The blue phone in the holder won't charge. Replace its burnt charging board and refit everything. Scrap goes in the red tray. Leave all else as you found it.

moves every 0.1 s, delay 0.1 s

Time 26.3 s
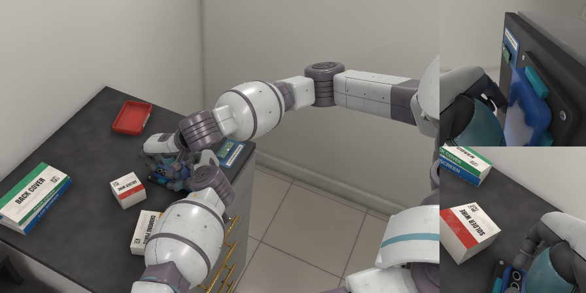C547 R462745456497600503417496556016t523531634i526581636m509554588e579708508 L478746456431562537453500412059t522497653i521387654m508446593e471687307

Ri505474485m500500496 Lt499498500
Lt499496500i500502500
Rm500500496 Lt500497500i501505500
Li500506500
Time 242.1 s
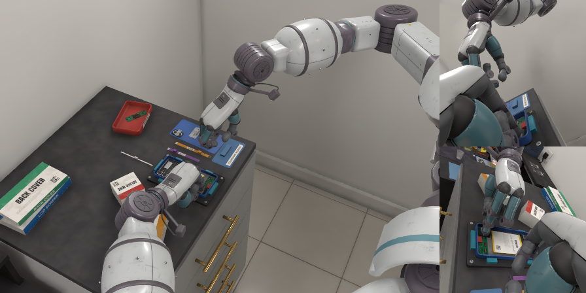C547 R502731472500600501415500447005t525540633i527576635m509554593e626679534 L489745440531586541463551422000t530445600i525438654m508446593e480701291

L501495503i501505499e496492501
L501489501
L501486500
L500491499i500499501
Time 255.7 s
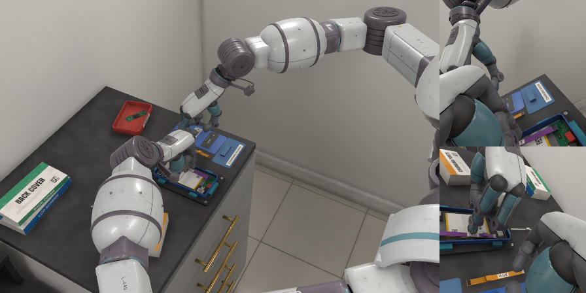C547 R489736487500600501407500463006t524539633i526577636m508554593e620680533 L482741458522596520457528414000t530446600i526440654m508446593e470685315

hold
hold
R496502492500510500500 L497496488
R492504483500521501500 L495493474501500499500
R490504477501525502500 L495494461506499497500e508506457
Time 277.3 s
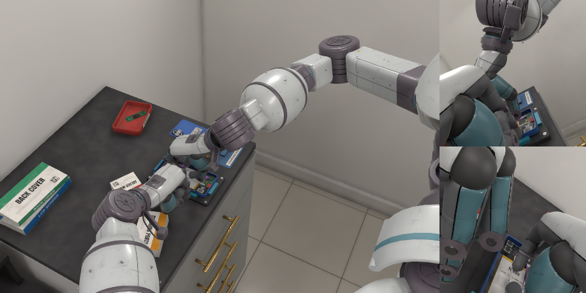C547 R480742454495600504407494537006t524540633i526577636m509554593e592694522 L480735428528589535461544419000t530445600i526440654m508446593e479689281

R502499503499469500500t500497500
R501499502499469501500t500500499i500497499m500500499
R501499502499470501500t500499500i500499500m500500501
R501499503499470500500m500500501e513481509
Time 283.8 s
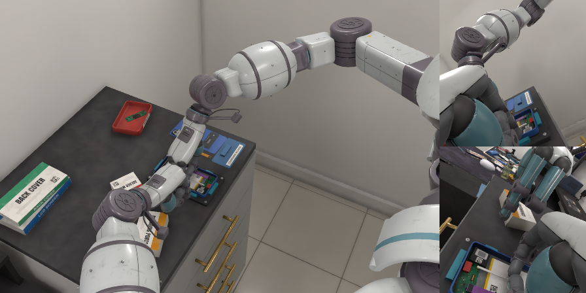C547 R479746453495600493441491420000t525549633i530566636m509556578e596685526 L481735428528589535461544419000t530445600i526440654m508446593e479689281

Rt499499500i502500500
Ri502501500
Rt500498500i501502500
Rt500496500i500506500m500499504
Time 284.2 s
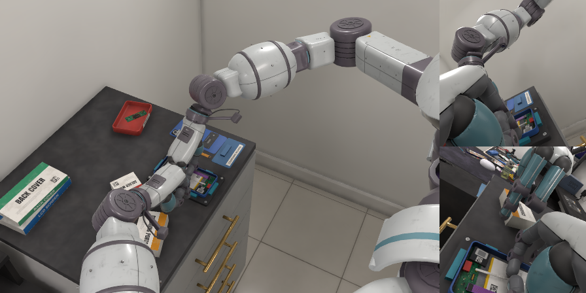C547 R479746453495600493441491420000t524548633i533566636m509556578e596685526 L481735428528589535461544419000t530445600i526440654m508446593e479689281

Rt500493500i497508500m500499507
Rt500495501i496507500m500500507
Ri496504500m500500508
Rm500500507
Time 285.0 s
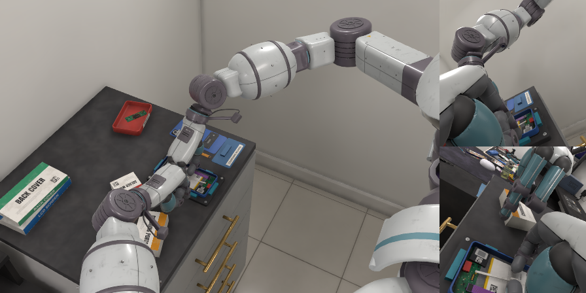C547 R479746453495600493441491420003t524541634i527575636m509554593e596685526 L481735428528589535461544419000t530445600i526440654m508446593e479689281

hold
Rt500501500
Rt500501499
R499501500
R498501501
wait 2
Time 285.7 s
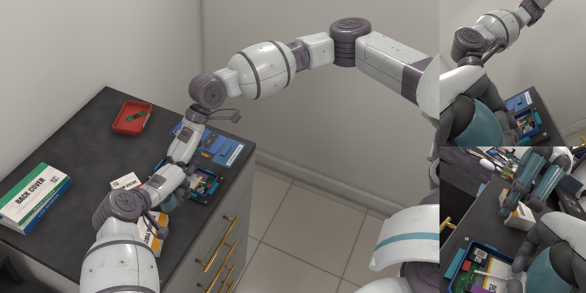C547 R479746453495600493441491420002t524542633i527575636m509554593e596685526 L481735428528589535461544419000t530445600i526440654m508446593e479689281

hold
Rt500503501i500496500
Rt500504501i501495500
Ri501495500
Rt500504500i501495500
Rt500504500i501495500
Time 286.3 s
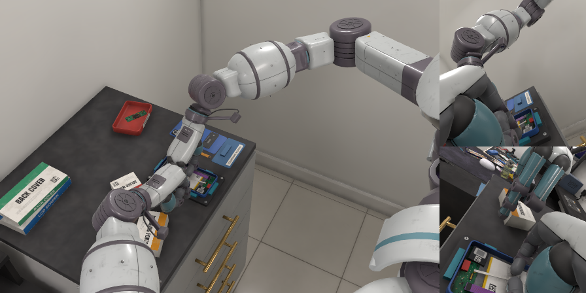C547 R479746453495600493441491420000t524546634i527570636m509554593e596685526 L481735428528589535461544419000t530445600i526440654m508446593e479689281

Rt500504500i500496500
Rt500499499i500499499
Rt500502498i500497498m500500499
Rm500500496
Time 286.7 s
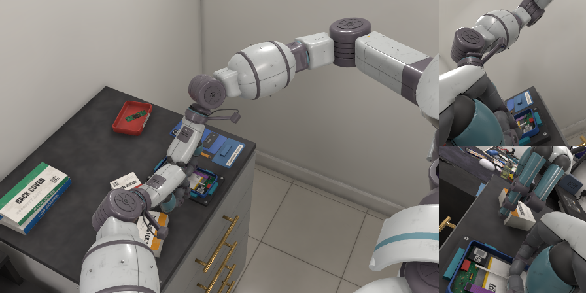C547 R479746453495600493441491420000t524548633i528567636m509554593e596685526 L481735428528589535461544419000t530445600i526440654m508446593e479689281

Rt501503498i501497498
Rt501504498i501496498m500500496
Rm500500496
R500499500t501505498i501495498m500500496
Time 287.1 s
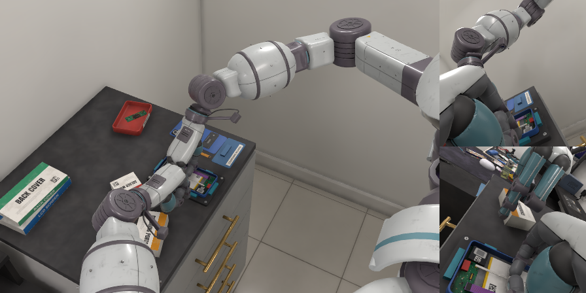C547 R479746453495600493441491420000t524548633i528566635m509554588e596685526 L481735428528589535461544419000t530445600i526440654m508446593e479689281

Ri501495497m500500496
R500499500
Rt501507497i501493496m500500497
Rm500500497
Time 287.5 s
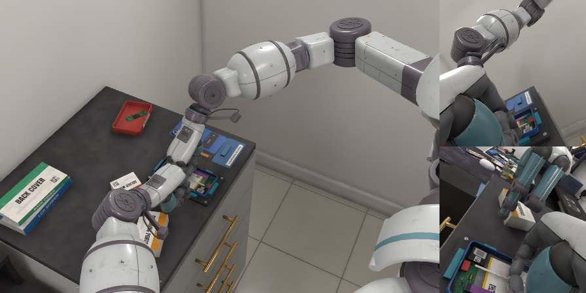C547 R479746453495600493441491420000t524548633i528566636m509555584e596685526 L481735428528589535461544419000t530445600i526440654m508446593e479689281

hold
R500501500m500501497
R500502500
R500503500
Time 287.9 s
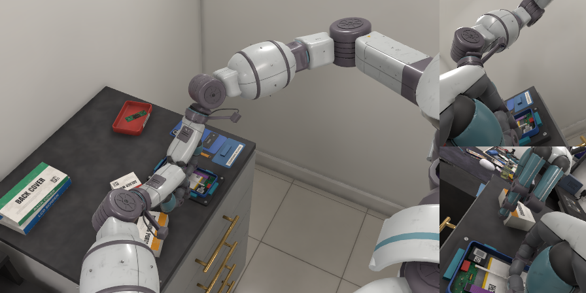C547 R479746453495600493441491420000t524548633i528566636m509555581e596685526 L481735428528589535461544419000t530445600i526440654m508446593e479689281

R500504500
R500505500
R500506500
R500507500
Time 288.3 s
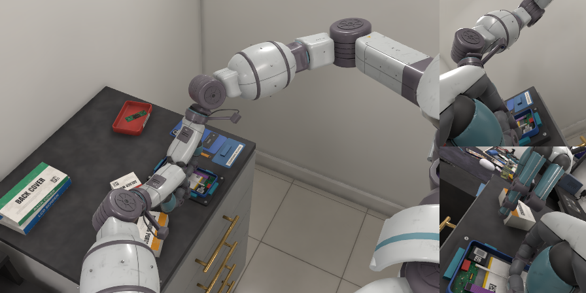C547 R479746453495600493441491420000t524548633i528566636m509556579e596685526 L481735428528589535461544419000t530445600i526440654m508446593e479689281

hold
hold
R500504500
R500502500
R500500500
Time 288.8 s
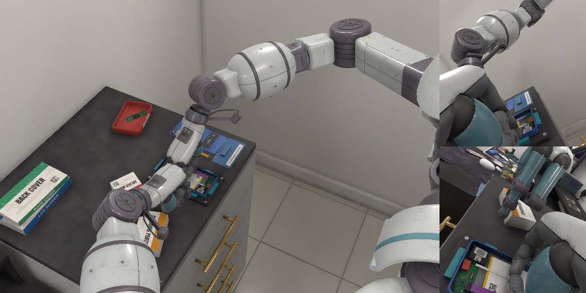C547 R479747453495600493441491420000t524548633i528566635m509556579e596685526 L481735428528589535461544419000t530445600i526440654m508446593e479689281

R500498500
hold
hold
hold
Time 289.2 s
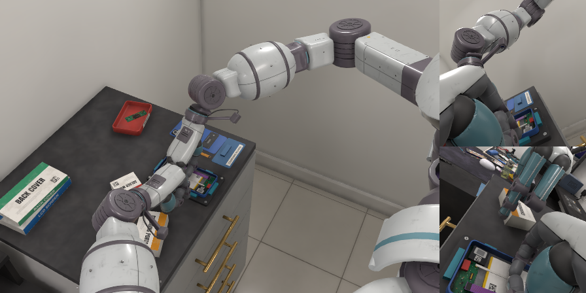C547 R479746453495600493441491419000t524548633i528566636m509556579e596685526 L481735428528589535461544419000t530445600i526440654m508446593e479689281

hold
hold
R500498500
hold
R500498500
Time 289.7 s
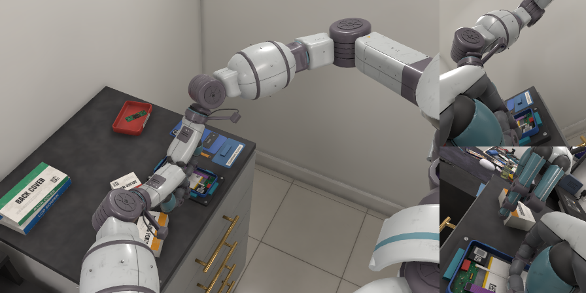C547 R479746453495600493441491420000t524548633i528566636m509556579e596685526 L481735428528589535461544419000t530445600i526440654m508446593e479689281

hold
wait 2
R500501500
R500502500
R500502500
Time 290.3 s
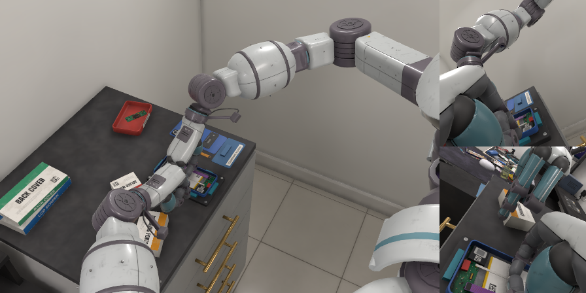C547 R479746453495600493441491420000t524548633i528566636m509556579e596685526 L481735428528589535461544419000t530445600i526440654m508446593e479689281

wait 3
Rt500504499i500496498
Rt500499500i500499500
Ri500501500
hold
Rt500498500i500503500m500499502
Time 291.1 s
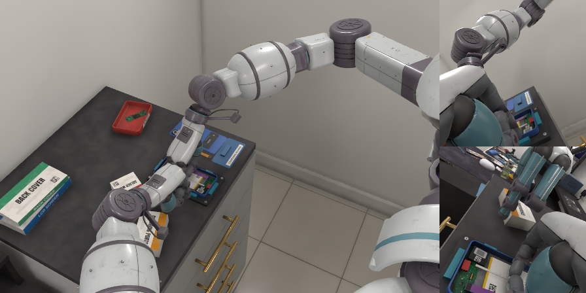C547 R479746453495600493441491420000t524547633i528567636m509556579e596685526 L481735428528589535461544419000t530445600i526440654m508446593e479689281

Rt500495500i499507500m500499507
Rt500493500i499508500m500500507
Rt500495500m500500508
Rm500500507
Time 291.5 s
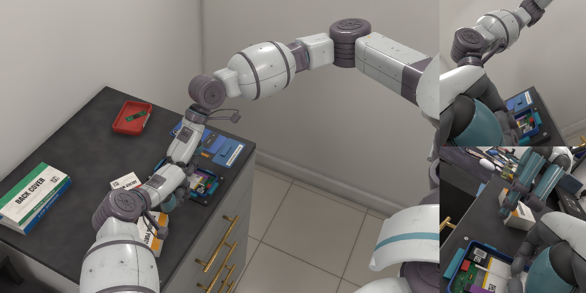C547 R479746453495600493441491420002t524542633i527575636m509555587e596685526 L481735428528589535461544419000t530445600i526440654m508446593e479689281

Rt500498500
Rm500500503
hold
hold
R501492502t500498501
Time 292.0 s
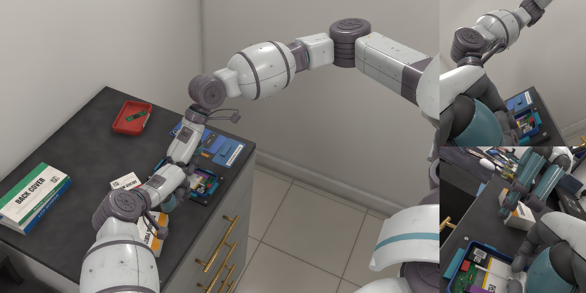C547 R479746453495600493441492419004t524541633i527575636m509554592e596685526 L481735428528589535461544419000t530445600i526440654m508446593e479689281

R502484505e503489504
R505486518501500500500t500500501
R509493530t500501500
R512498539
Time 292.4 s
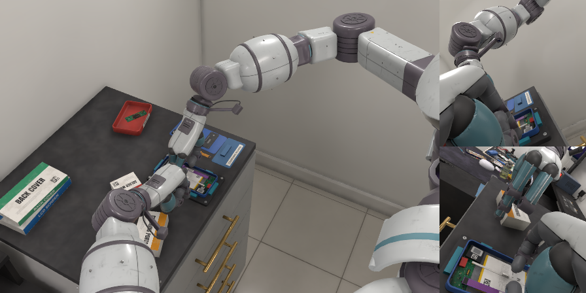C547 R480741458495600494441492419005t524540634i527576636m509554592e598682527 L480735428528589535461544419000t530445600i526440654m508446593e479689282

R513500542501499499500
R512503541e519495506
R511505535e516496505
R507513523e510502502
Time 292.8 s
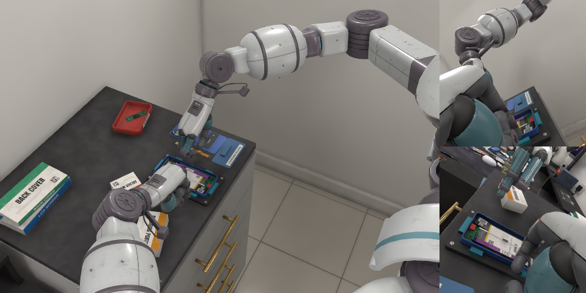C547 R486742476496600495442493419004t524540634i527576636m509554592e607681530 L481735428528589535461544419000t530445600i526440654m508446593e479689281

R504519510501500499500
R501513503
R499504500
hold
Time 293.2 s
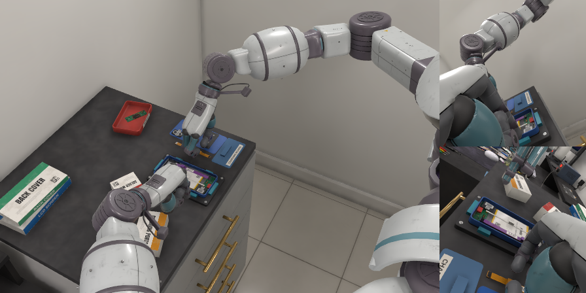C547 R488747480496600495442494419004t524540634i527576636m509554592e610682531 L480735428528589535461544419000t530445600i526440654m508446593e479689281

hold
R501505501500501500500
R500510502500502500500
R500508502
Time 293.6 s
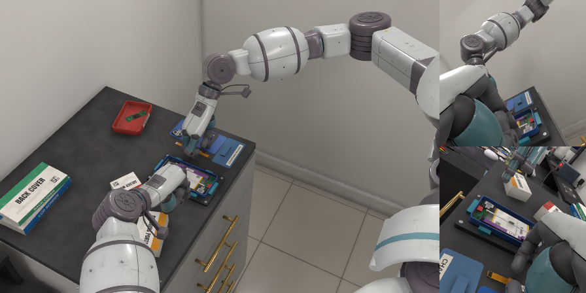C547 R488749480497600496441494420004t524540634i527576636m509554592e610683531 L481735428528589535461544419000t530445600i526440654m508446593e479689282

hold
hold
hold
Rt500502500i500497500
Rt500505500i500494500
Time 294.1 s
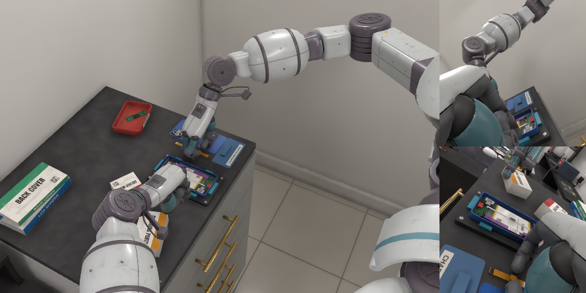C547 R488750481496600496441494420004t524541634i527575636m509554592e610683531 L481735428528589535461544419000t530445600i526440654m508446593e479689281

hold
Rt500504500i501494500
Rt500504500i501494500
hold
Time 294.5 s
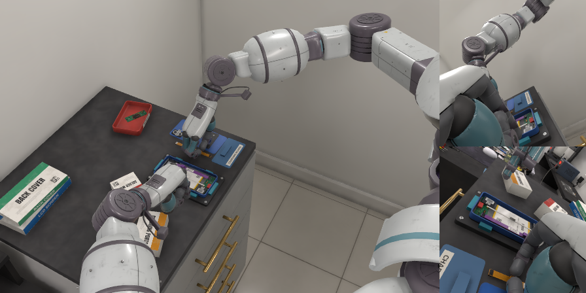C547 R488750481496600496441494420000t524545634i528568637m509554592e610683531 L481735428528589535461544419000t530445600i526440654m508446593e479689282

Rt500501498i500498498
Rt501504497i501495496m500500498
R500501500t501507495i501492494m500499496
Rt501509496
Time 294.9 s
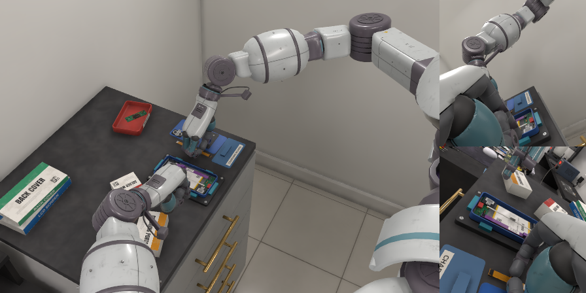C547 R488750481496600496441494420000t524545634i527567636m509554590e610683531 L481735428528589535461544419000t530445600i526440654m508446593e479689282

Ri502491495m500500496
R500499500m500500496
R500494500m500500496
R500488499m500500496
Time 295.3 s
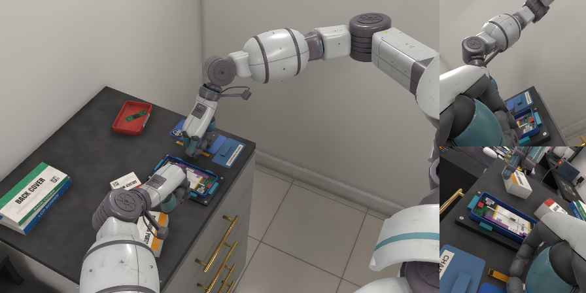C547 R488749481496600496441494420000t524545634i528567636m509554585e610683531 L481735428528589535461544419000t530445600i526440654m508446593e479689281

R500484498
R500483493m500500496
R499487480e494493500
R498492466500499500500e489495499
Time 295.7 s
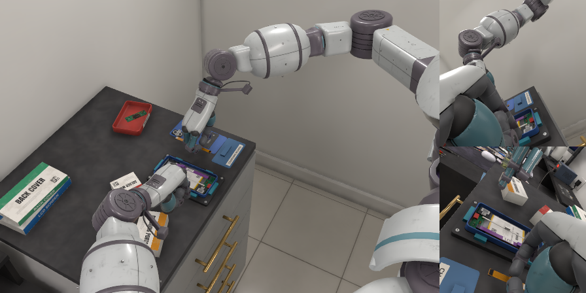C547 R488743478496600496440494420000t524545634i528567636m509554581e611681531 L481735428528589535461544419000t530445600i526440654m508446593e479689282

R498497457m500501498e486499497
R498499456e485502496
R498499461499499500500e485502495
R499502469
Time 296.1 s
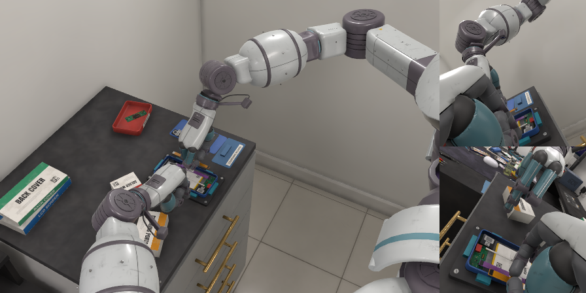C547 R486742458497600496441495419000t524545634i528567636m509555579e603681529 L481735428528589535461544419000t530445600i526440654m508446593e479689281

R500505482
R501509493
R500506499
hold
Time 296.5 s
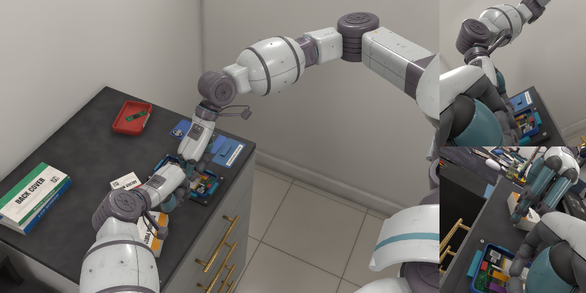C547 R486744453497600495442494419000t524545634i528567636m509555579e601682528 L481735428528589535461544419000t530445600i526440654m508446593e479689282

hold
hold
R499502500500499500500
R498504499500498500500
R498504499
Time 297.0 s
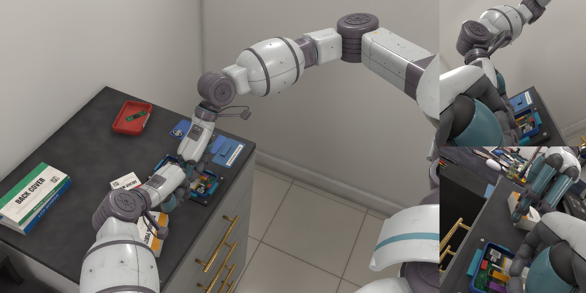C547 R486745453497600495442494418000t524545634i528567636m509555579e601682528 L481735428528589535461544419000t530445600i526440654m508446593e479689281

R499503500
R500502500
hold
hold
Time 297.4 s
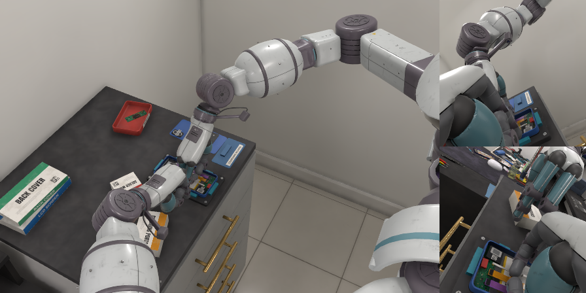C547 R486746453497600495443494418000t524545634i528567636m509555579e600683528 L481735428528589535461544419000t530445600i526440654m508446593e479689281

R500502500
R500504500
R500506500
R500508500
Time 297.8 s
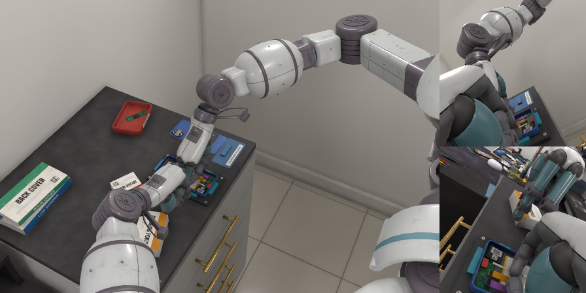C547 R486746453496600495443494418000t524545633i528568636m509555579e600684528 L481735428528589535461544419000t530445600i526440654m508446593e479689281

R500509500
R500511500
hold
hold
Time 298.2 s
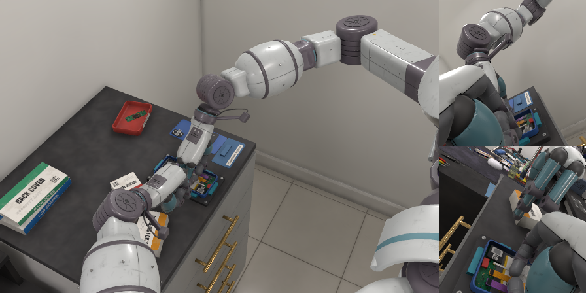C547 R486746453496600496443494418000t524545633i528568636m509555579e600684528 L481735427528589535461544419000t530445600i526440654m508446593e479689282

R500508501
R500506501
R500504501
R500501501
R500499501
